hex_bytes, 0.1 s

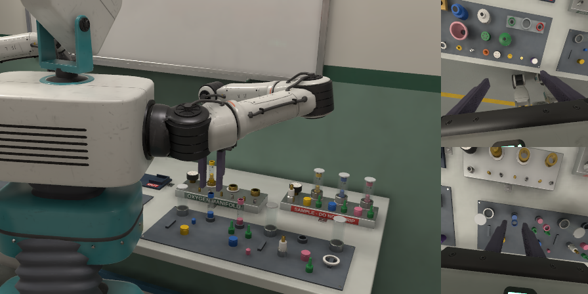R -11 557 1233, 0 100 0, 92 0 -39, 38. L -405 427 1228, 0 100 0, 100 0 -9, 128. Base. Camera 1435, 1 34 94, 100 -3 0

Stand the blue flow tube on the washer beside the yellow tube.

7FF800839800800800B3F800800800800800800000800800800
